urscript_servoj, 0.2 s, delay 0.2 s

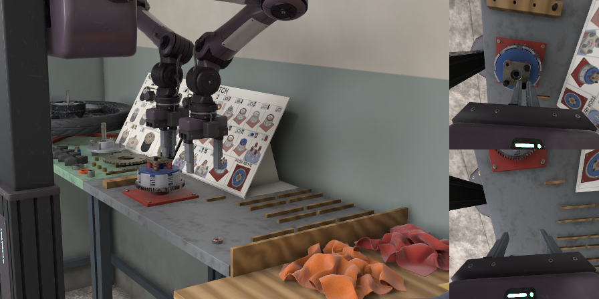R joints 83 35 -121 124 -62 -24 83, 288 -126 130, 0 0 -100, 100 0 0, 66. L joints 75 30 -111 116 -69 -24 86, 305 87 124, 0 0 -100, 100 3 0, 9. Torso joints 880. Base. Camera -521 -1466 508, 53 82 -21, 84 -54 0
servoj([1.4439, 0.6195, -2.1168, 2.1556, -1.0820, -0.4227, 1.4549]) # right
rq_move(103) # right
servoj([1.3095, 0.5187, -1.9449, 2.0238, -1.2029, -0.4210, 1.4955]) # left
rq_move(235) # left
set_torso([0.880])
set_base([0.000, 0.000, 0.0000])

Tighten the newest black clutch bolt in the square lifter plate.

servoj([1.4435, 0.6195, -2.1171, 2.1574, -1.0823, -0.4249, 1.4566]) # right
servoj([1.4208, 0.4665, -2.0733, 2.0368, -1.1067, -0.3679, 0.6145]) # left
rq_move(255) # left
